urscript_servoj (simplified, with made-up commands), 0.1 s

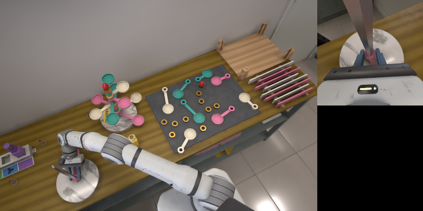R joints -43 74 53 40 80 47, 438 541 50, -66 26 -71, 36 93 0, 33. Torso joints 611. Base. Camera 33 199 1193, 46 -17 -87, -42 -91 -5
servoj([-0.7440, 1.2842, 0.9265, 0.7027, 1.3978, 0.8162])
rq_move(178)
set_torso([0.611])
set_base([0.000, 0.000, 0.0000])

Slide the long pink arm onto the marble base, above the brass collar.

servoj([-0.7438, 1.2818, 0.9291, 0.7019, 1.3948, 0.8154])
rq_move(143)
